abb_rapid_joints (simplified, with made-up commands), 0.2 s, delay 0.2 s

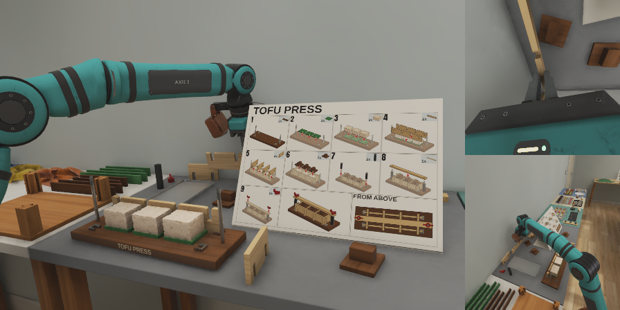R joints 11 25 67 6 76 -117, 937 -152 964, 22 6 -97, -94 -25 -23, 9. Base. Camera 126 -773 1185, 75 63 -22, 63 -77 -7
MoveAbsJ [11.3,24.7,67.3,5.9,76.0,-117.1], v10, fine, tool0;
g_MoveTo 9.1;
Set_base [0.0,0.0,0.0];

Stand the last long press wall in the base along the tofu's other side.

MoveAbsJ [7.8,15.4,77.2,3.2,78.7,-112.4], v300, fine, tool0;
g_MoveTo 0.7;
Set_base [0.0,-0.1,0.0];
